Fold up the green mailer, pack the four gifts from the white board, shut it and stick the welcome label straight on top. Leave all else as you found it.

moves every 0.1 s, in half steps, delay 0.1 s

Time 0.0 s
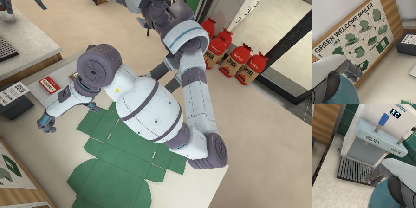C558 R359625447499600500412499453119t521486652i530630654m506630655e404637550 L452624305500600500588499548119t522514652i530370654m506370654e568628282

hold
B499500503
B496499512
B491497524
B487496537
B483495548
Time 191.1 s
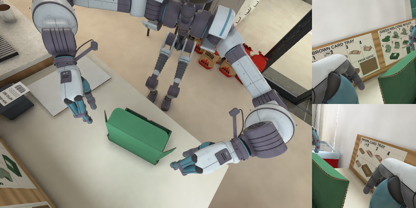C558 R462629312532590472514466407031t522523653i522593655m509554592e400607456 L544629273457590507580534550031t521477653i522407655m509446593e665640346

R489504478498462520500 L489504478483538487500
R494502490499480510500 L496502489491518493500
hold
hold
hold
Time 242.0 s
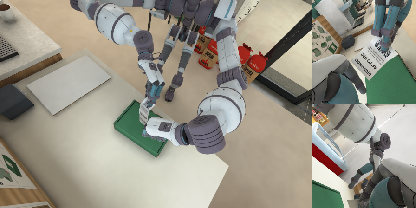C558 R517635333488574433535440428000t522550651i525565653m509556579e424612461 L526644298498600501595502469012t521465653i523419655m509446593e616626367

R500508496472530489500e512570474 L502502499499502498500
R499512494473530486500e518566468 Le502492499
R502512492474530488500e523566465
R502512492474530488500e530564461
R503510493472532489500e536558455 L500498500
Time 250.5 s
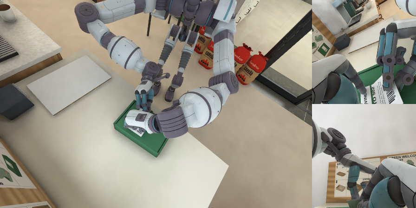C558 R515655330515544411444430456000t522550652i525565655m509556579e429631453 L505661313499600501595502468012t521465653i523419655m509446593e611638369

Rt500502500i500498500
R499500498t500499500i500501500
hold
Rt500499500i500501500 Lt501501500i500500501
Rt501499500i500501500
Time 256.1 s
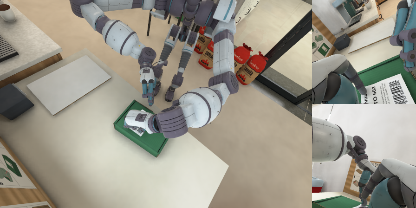C558 R520652346519563425483427434010t521537653i523579655m509554593e420612467 L505661313498600501595502468008t520462652i523421654m509446592e611638369

R501504513519468533500e496422528 Lt500500501
R501504513519470533500e503416521 Li499497501
R501508513520470534500e509414515 Lt501501501i499496501
R502508511520470534500e516422507 L499512498t501503501
R502508508520470534500e518424503 L500502500t502503501
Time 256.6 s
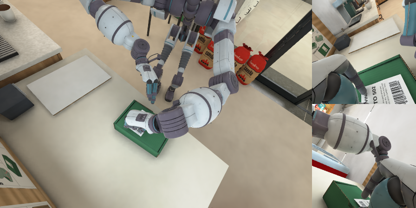C558 R521655350514580441524440424010t521537653i523579655m509554593e421593472 L506661313498600501595502468007t520461653i523421655m509446592e611638369

R501514506520470534500e526422494 L499496498t502504501i499496500
R503518505519470533500e539414484 L498492497t502504501i499497500
R503526498519470533500e554406470 L497492495t501502500i500499500
R504538491519472535500e573398454 L496498493i500501500
R501542483518474534500e587398443 L496506493t499500500i500502500
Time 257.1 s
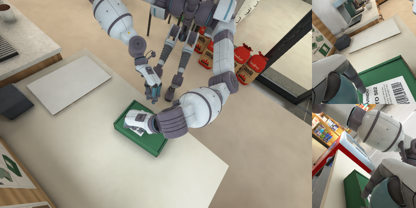C558 R521660352503590456557462427010t521537653i523579655m509554593e428577469 L505660312498600501595502468014t522465654i523417655m509446593e610637369

R497542479516478527500e594404444 L498514497
R491530477511484519500e580428455 L499516498
R487518478e548464471 Lt500499500
R487508482e520490486
Re506500494
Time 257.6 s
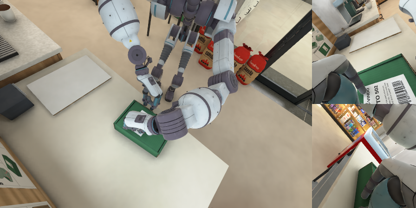C558 R519669347490593465574484435010t521537653i523579655m509554593e448558457 L505661312499600501595502468012t521465653i523419655m509446593e609637369

hold
hold
hold
Lt500499499
hold
R500502500 Li500500499
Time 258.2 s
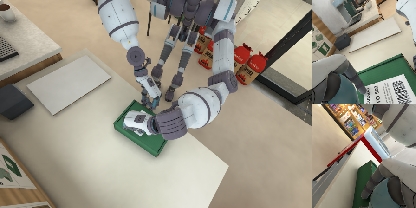C558 R518669347490593465574484435010t521537653i523579655m509554593e448558456 L505661312499600501595501468013t521465653i523419655m509446593e609637369

Lt500499500
hold
hold
L504510507i500500501
L511512514
L516512523
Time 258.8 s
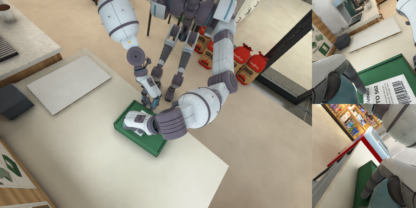C558 R518669347490593465574484435010t521537653i523579655m509554593e447558457 L505661312499600501595501468011t520464653i523419655m509446593e611638369

L520512530t502501501
L525512534e546520498
L526512536502502499500e546518498
L526512536
L524514537t501502500
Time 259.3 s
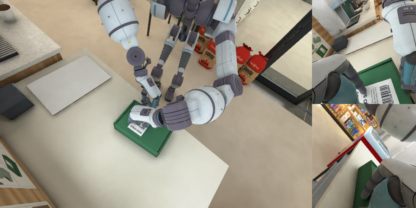C558 R518669347490593465574484435010t521537653i523579655m509554593e447558457 L510661320498600500595502468010t520463653i523419655m509446593e622642369

L523514535
L523514535t502503501
L521512532
L518512526502500499500
L514512520t503503501
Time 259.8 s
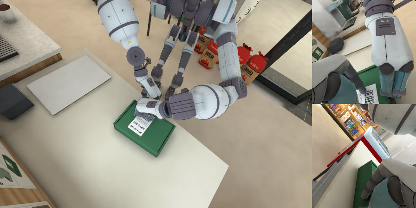C558 R518669347490593465574484435010t521537653i523579655m509554593e448558457 L516661329498600500595502468011t519464653i523419655m509446593e630647370

L508512514t504503500
L504512507
hold
L503512501t503502501
Lt502501501
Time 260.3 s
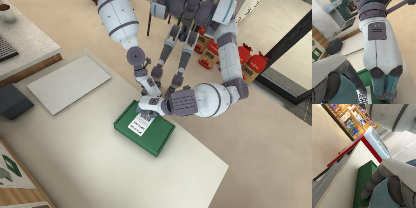C558 R518669347490593465574484435010t521537653i523579655m509554593e448558457 L517661331498600501595502468013t522465653i523420655m509446593e632647370

R501498502t500498500i500502500 L503508501t502503501i500497500
R506490518t500495500i499505500e489500513 L501490502t502508500i499493499
R506478534500502500500t500492500i499509500e473502533 L504468500t502513500i499489499
R494462545499510498500t500490500i499510500e444524554 L521448497499492503500t499513500i498489500
R479454550500520496500t500489500i499511500e423546569 L542444492498482504500t498510500i499490500
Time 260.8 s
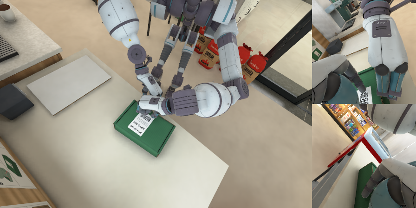C558 R519666351490593465573484434019t521531653i523586655m509554593e441560463 L518657331498600501595502468026t524474653i522411654m509446593e633645369

R464454545501530490500t500488500i499511500e418566573 L569452482497470507500t498508500i500491500e585486505
R454454537501536490500t500488500i499511500e423572569 L588462476495462508500t499509500i500490500
R447456532501540490500t500488500i499511500e434572565 L599472474494458510500t499508500i500491500
R447454532501542490500e445564561 L597472475494460510500
R445454533501542490500e456562552 L597470475494460510500
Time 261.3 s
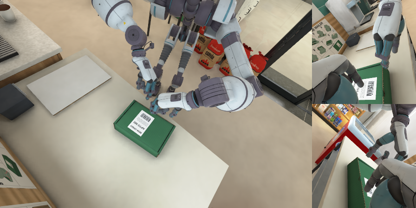C558 R508653362488594469548478415045t521513653i521603655m509554593e422578481 L538646326492600495600508499047t522488654i521396654m509446593e659643373

R445452533499540491500e463556548 L595470476496458509500
R447454532499540491500e469552542 L595472476496458509500
R447454532499542491500e475548536 L597470475493460509500
R447454532501542490500e479544531 L597472475493460509500
R446454530501542490500e485534525 L595470476494460510500
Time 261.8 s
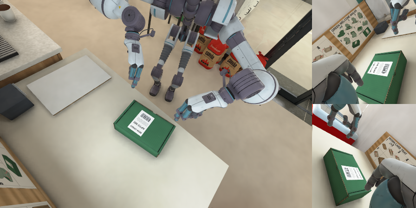C558 R493641371486595474512475404049t521510653i521605655m509554593e414592493 L563638319487598486592517535049t521489654i521394654m509446593e684641383

R446454530501540490500e491516524 L592470475496460509500
R450456530500538493500e493508520 L589474477495462508500
R471470517501524497500 L555484486496476505500
R490490503502510499500 L520496495498490501500
hold
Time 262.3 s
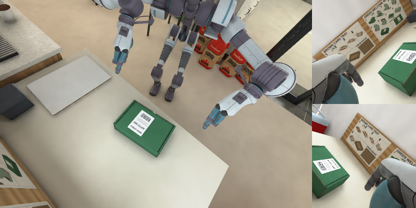C558 R482631378487596477482475405049t521510653i521605655m509554593e412595497 L583632314486596478577525559049t521489654i521394654m509446593e697639392

hold
hold
hold
R501498502 L501498502
R501498502
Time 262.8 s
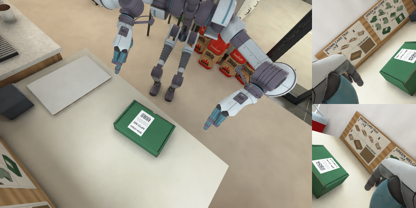C558 R482631378486597478481476405049t521510653i521605655m509554593e412594497 L583632314486597478577524559049t521489654i521394654m509446593e697639391

L498500501
hold
hold
hold
hold
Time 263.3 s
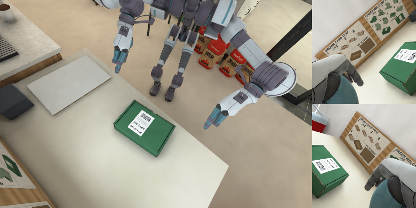C558 R482631378486597478481476405049t521510653i521605655m509554593e412594497 L583632314486597478577524559049t521489654i521394654m509446593e697638391

hold
hold
hold
hold
hold
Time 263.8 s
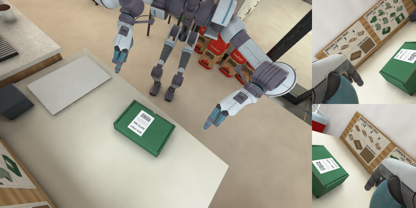C558 R482631378486597478481476405049t521510653i521605655m509554593e412594497 L583632314486597478577524559049t521489654i521394654m509446593e697638391

done
